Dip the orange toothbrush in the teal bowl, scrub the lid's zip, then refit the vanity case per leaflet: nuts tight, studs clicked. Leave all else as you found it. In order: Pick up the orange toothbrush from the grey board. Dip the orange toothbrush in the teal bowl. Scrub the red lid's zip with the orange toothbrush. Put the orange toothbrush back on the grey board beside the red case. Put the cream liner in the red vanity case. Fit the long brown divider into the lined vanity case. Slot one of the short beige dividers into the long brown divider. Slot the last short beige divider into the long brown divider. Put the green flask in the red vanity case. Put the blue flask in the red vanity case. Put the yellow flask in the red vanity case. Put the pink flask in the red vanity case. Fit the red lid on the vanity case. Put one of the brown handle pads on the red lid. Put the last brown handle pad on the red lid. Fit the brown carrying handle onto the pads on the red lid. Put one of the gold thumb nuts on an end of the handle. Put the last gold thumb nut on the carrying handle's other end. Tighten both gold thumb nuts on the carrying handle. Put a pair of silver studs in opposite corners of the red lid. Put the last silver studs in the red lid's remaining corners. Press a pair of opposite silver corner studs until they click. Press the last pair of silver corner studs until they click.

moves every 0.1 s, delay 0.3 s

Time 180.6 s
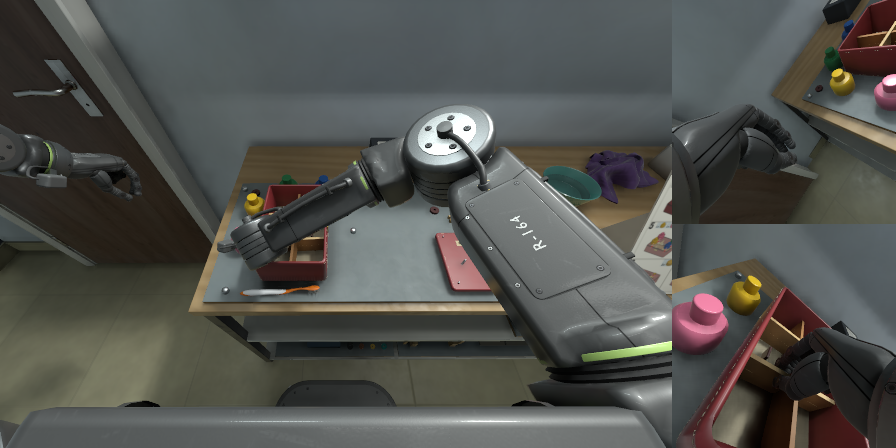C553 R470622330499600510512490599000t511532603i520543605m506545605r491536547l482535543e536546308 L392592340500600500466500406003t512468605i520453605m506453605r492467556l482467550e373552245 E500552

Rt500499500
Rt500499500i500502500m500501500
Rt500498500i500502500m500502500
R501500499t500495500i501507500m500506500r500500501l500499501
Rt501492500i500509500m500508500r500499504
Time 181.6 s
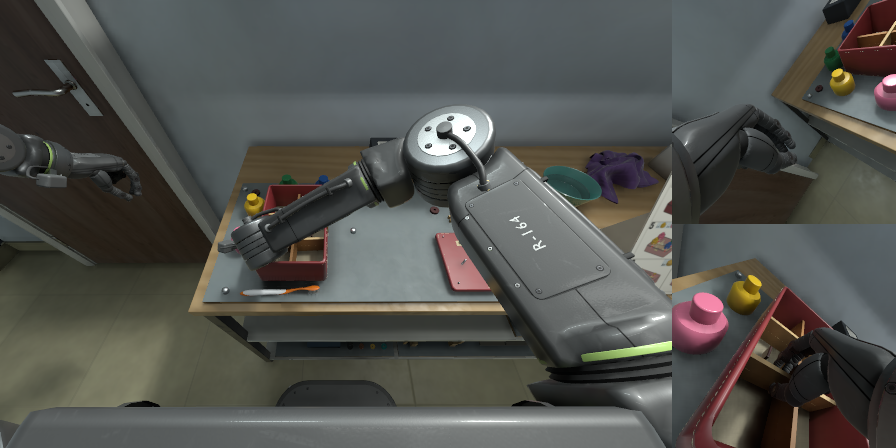C553 R470622330499600510512490599019t512523604i520554606m506555606r491535550l481534545e536546308 L392592340500600500466500406003t512468605i520453605m506453605r492467556l482467550e373552245 E500552

hold
R501498499l500500501
R501494499l501500501
R501487499
R500475499e500481498
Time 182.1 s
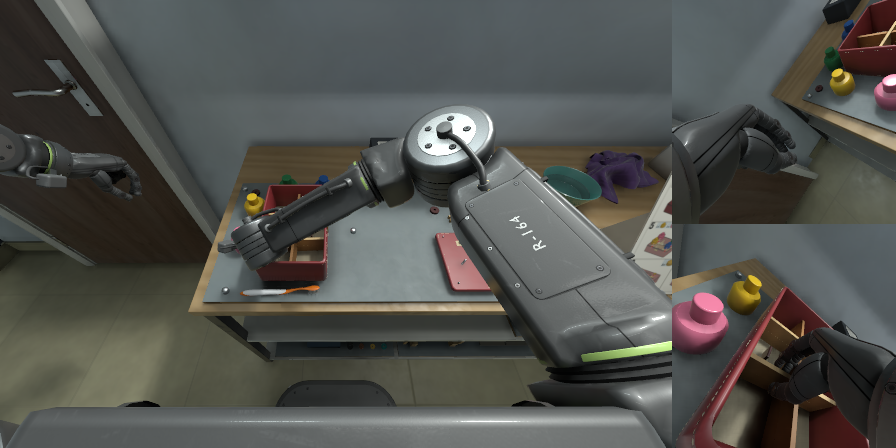C553 R470622330499600510512490599019t512523605i520555606m506555606r491534555l482533549e536546308 L392592340500600500466500406003t512468605i520453605m506453605r492467556l482467550e373552245 E500552

R500465499e501469496
R501459499e502466495
R501460499e503467494
R501471499
hold
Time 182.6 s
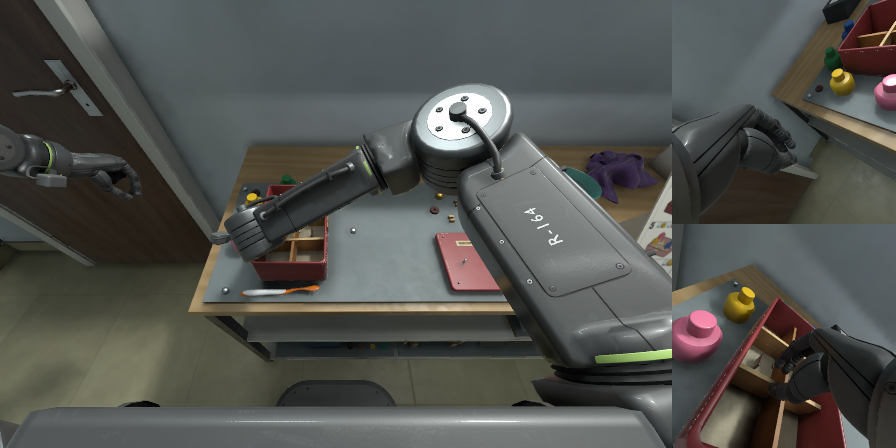C553 R470614330499600510512490599019t512524605i520555606m506555606r491534555l482533550e536541308 L392592340500600500466500406003t512468605i520453605m506453605r492467556l482467550e373552245 E500552

hold
R501498499
hold
hold
Lt500501500i500498501
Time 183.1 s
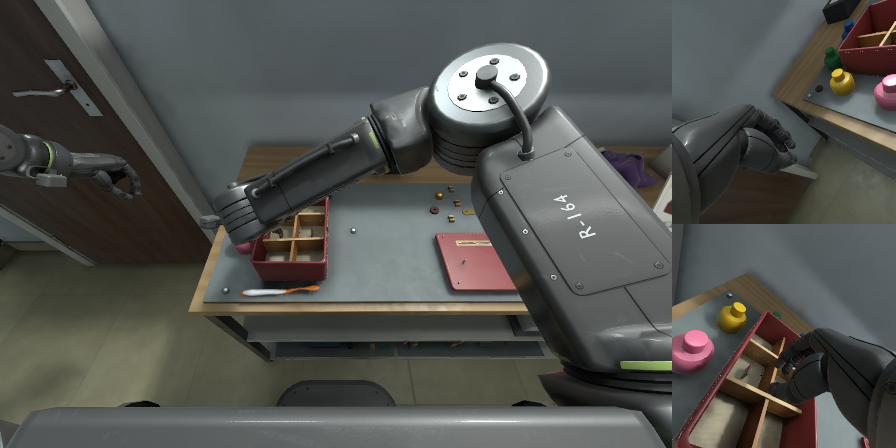C553 R470605330499600510512490599019t512524605i520555606m506555606r491534555l482533550e537532306 L392592340500600500466500406003t512468605i520453605m506453605r492467556l482467550e373552245 E500552

Lt500510502i501488503m499505495
Lt499525502i498473503m498513479
Lt500536500i496465499m499512465
Lt500533497i495470496m500505466
Lt501521496i495483495m501500480
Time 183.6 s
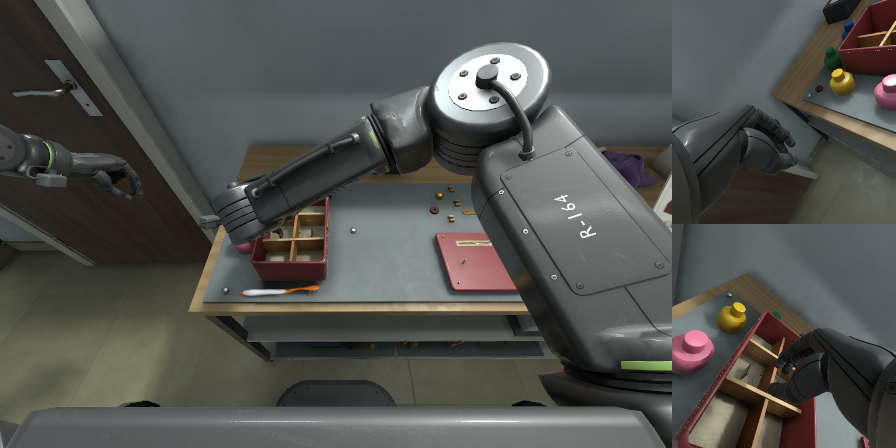C553 R470605329499600510512490599019t512524605i520555606m506555606r491534555l482533550e537532306 L392592340500600500466500406009t512473606i520446607m505456602r492467556l482467550e373552245 E500552

Li496492497m501499493
Lm501499497
Li499497499m500498497
hold
hold
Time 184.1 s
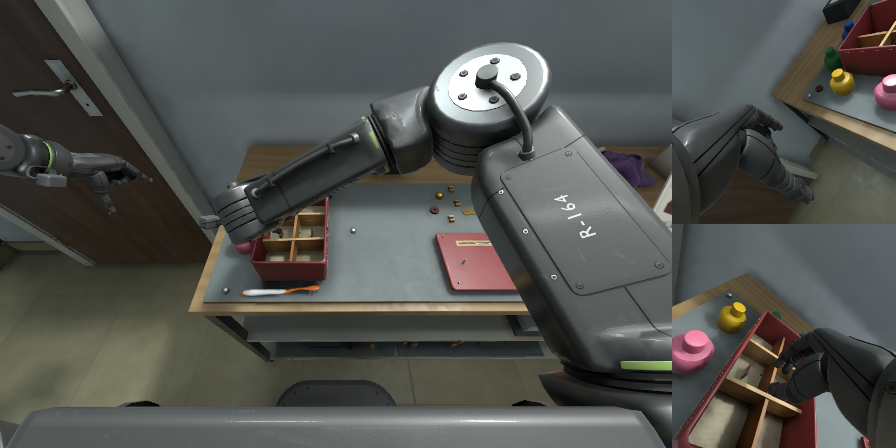C553 R470605329499600510512490599019t512524605i520555606m506555606r491534555l482533550e537532306 L392592340500600500466500406057t513510603i513414605m505465565r492467556l482467550e373552245 E500552

hold
hold
hold
R517497500500498500500 L515501507t500492502i500503501
R534495500500496500500e531488502 L529504515500499500500t500487501i500508501
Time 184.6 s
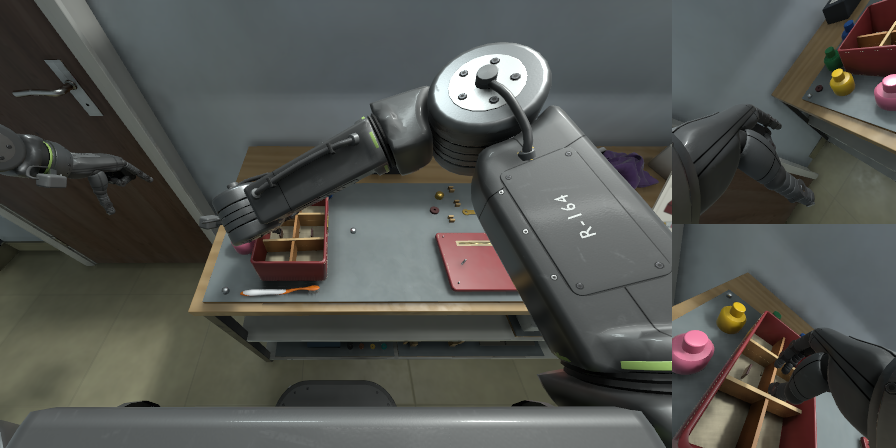C553 R470605329499600510512490599019t512524605i520555606m506555606r491534555l482533550e537532306 L392592340500600500466500406060t513510603i513411604m505463562r492467556l482467550e373552245 E500552

R552493501499493500500e545471497 L545506525t500484501i500511501
R562492502498492500500e554468493 L554507530500498500500t500488500i500512500
R567491502497491500500e563473490 L559507532t500495500i500512500
R568490501497491499500e570481487 L560507533501498500500t500495500i500506500
R569490501497491499500e576491483 L561507534501498500500t500497500i500502500
